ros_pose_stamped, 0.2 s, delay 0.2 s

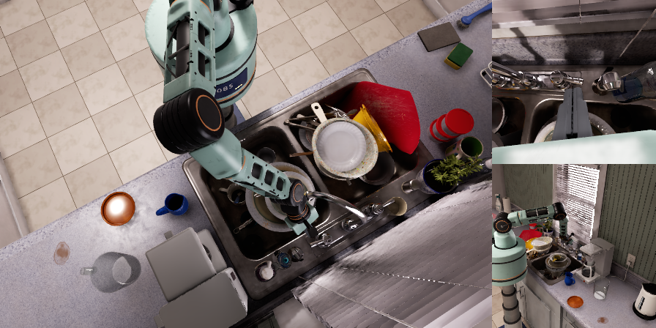R 711 -2 125, 64 14 -76, 20 -98 0, 0. Camera 659 -204 1192, -24 12 -96, 49 87 -1
pose: {position: {x: 0.7108, y: -0.0025, z: 0.1250}, orientation: {x: -0.932, y: -0.096, z: -0.347, w: 0.037}}
gripper: {position: 0.0000}

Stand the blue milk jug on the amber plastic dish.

pose: {position: {x: 0.6767, y: -0.0269, z: 0.1452}, orientation: {x: -0.922, y: -0.087, z: -0.376, w: 0.036}}
